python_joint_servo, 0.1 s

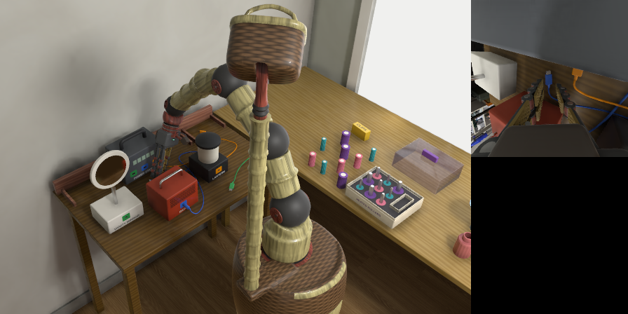R joints -4 29 20 87 31 58 -39, 608 162 829, -17 43 -89, 34 -82 -46, 28. Torso joints 102. Base. Camera -783 827 2221, 61 -45 -65, -58 -81 2
arm.servo_j([-0.068, 0.499, 0.357, 1.510, 0.547, 1.005, -0.679])
arm.gripper.move(0.028)
torso.move(0.102)
base.move(0.000, 0.000, 0.000)

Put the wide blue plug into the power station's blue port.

arm.servo_j([-0.078, 0.498, 0.369, 1.521, 0.562, 0.977, -0.671])
arm.gripper.move(0.018)
